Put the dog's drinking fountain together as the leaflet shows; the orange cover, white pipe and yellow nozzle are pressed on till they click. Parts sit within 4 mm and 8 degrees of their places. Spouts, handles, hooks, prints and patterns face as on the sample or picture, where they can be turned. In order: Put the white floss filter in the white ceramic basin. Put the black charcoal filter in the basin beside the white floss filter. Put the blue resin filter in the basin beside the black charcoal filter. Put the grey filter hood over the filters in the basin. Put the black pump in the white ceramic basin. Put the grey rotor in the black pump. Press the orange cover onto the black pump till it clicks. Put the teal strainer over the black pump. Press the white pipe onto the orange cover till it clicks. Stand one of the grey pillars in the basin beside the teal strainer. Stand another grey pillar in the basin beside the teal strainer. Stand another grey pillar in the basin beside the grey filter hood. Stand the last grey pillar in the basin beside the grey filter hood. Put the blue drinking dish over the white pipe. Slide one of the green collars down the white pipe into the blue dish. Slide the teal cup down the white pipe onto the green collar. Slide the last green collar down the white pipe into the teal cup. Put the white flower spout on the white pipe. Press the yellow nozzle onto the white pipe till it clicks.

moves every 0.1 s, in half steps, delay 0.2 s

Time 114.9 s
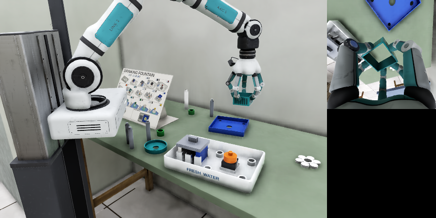C520 R577577485500600500584499446059t500457646i537487645m515531644r485531644l463488645e487472462

R428498418502502502500
R451498402
R475500392
R490500388500500502500
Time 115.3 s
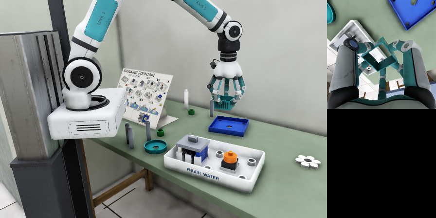C520 R557578470500600501584501446060t500457646i537487645m518530644r483530644l463487645e471461454

R498498386
R500500388
R499520404
R499546427m505467488r495467488
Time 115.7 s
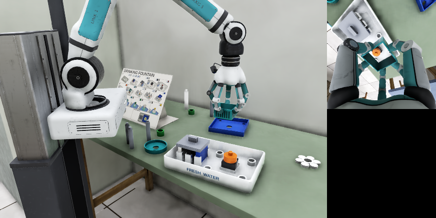C520 R555578450499600502584502446060t500457646i537487645m518530644r483530644l463487645e470460448

R502576458
R501598484
R498604500
R498596502i465513480m502467486r496467486l535513481
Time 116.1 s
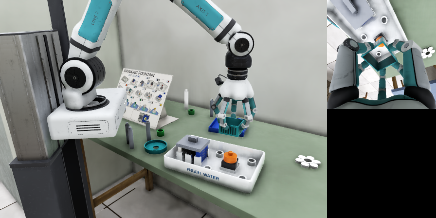C520 R556587434499600502584502446061t500457646i537487645m519530645r482530645l463487645e476463443

R498572500
R498546500
R498520500
hold
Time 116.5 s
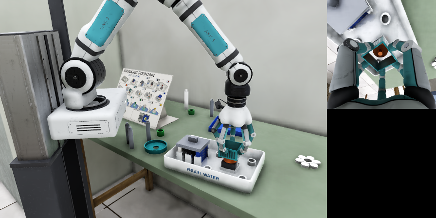C520 R556608434498600501584502446061t500457646i537487645m520530645r481530645l463487645e487471442

hold
hold
hold
R498510498
R498522498502502500500
